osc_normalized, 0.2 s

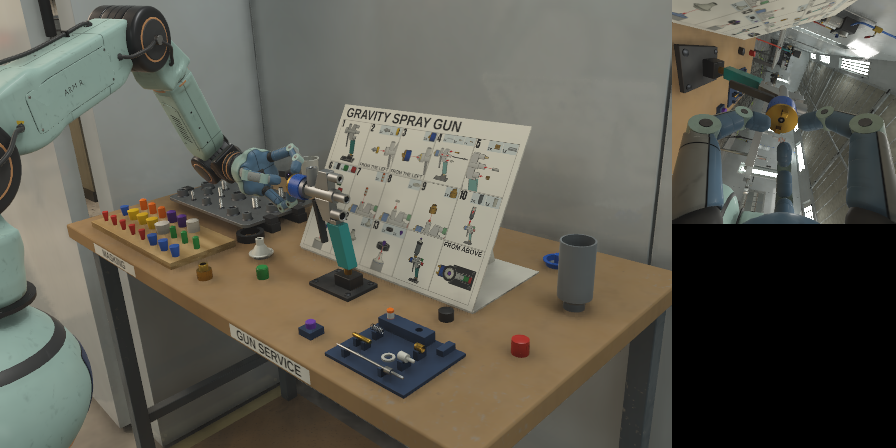R 485 23 949, -1 -100 -1, -21 0 98, 34, tips 0 -25 133, 22 12 133, -22 13 133. Base. Camera -170 -836 1268, 62 70 -35, 73 -68 -7

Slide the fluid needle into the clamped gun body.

[0.025, 0.023, 0.183, 0.091, -0.099, 0.022, 0.71, 0.000, 0.006, 0.000, -0.013, -0.007, 0.001, 0.011, -0.007, 0.003, 0.000, 0.000, 0.000]
